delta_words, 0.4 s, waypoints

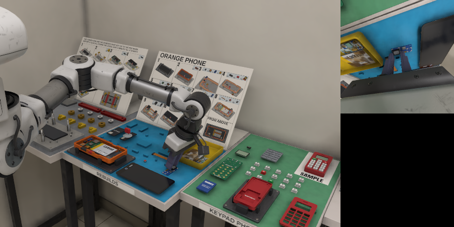R 25 531 867, -26 94 20, -63 -1 -77, 18. Base. Camera 550, 1 39 92, 100 -3 0

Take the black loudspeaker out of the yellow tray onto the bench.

R right 1 up 3 near 1 tipaway 0 close 2 B500500500
